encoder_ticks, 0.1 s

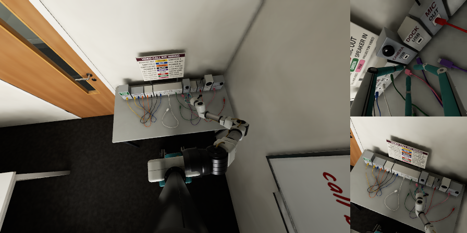R joints 41 51 -84 86 -18 -23 -87, 690 -231 64, 78 22 -59, -57 -14 -81, 32, tips 0 -23 200, 20 11 199, -20 11 199. Torso joints 484. Base. Camera 32 -16 1203, 36 -4 -93, -13 -99 0
2514,2629,1089,3028,1843,1790,1056,32,0,-23,200,20,11,199,-20,11,199,484,0,0,2048

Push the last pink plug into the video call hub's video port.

2440,2640,1194,2986,1718,1959,1052,33,0,-23,200,20,11,199,-21,10,199,484,0,0,2048
